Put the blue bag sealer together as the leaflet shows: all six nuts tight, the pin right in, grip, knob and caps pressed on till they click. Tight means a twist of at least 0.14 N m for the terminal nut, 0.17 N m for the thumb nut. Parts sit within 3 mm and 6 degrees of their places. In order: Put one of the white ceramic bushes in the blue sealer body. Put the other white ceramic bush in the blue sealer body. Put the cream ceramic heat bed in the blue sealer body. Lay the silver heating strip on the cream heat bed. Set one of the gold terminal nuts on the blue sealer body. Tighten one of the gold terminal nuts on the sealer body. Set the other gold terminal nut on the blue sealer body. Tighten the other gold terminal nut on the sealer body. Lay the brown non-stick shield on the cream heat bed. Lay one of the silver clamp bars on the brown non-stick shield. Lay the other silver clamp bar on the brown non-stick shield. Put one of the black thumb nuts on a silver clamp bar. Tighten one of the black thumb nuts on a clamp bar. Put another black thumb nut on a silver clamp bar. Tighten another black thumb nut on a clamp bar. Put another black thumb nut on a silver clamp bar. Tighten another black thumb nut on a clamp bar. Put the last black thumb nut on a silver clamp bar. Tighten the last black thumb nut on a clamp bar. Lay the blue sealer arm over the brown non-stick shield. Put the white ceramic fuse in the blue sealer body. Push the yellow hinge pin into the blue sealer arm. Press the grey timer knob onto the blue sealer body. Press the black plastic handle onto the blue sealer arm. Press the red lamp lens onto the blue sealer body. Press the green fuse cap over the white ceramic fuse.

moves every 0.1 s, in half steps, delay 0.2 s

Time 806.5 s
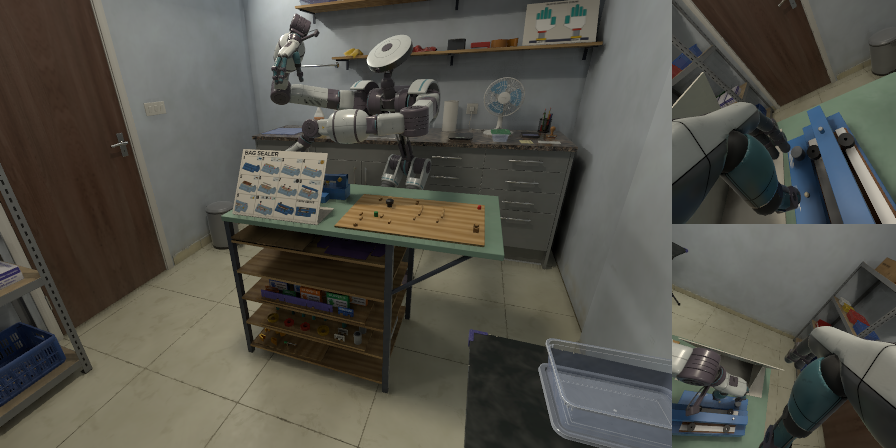C525 R448511680501600500439501421119t521486652i530630654m506630655e419529779 L447617649499600499599501488055t521480653i533405655m509404655e580556615

L614510458501508498500e614506480
L613508460502508496500e614506487
L616510459502508496500e615504492
L615510456501508498500e614498498
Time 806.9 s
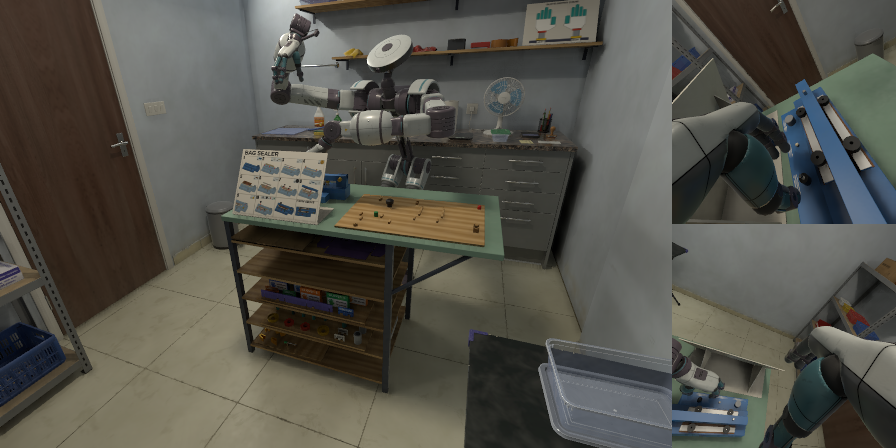C525 R448511680501600500439501421119t521486652i530630654m506630655e419529779 L472618640499600499599501483055t521480653i533405655m509404655e605556609

L617512457502508496500
L614508458502508496500
L614510458501508498500
L614510458503508499500e612500522
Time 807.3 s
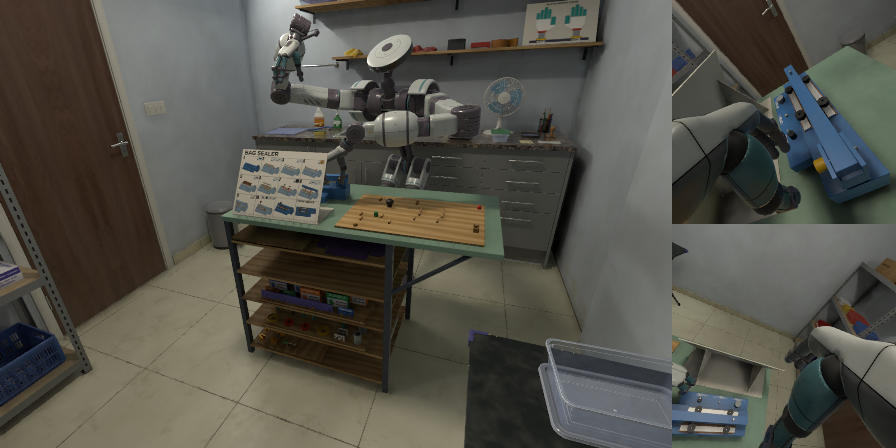C525 R448511680501600500439501421119t521486652i530630654m506630655e419529779 L496620631499600499597500477055t521480653i533405655m509404655e630556609

L617510457504508497500e608496526
L616510459502508496500e603496531
L614510458501508498500e599500535
L614508458501508498500e597496539
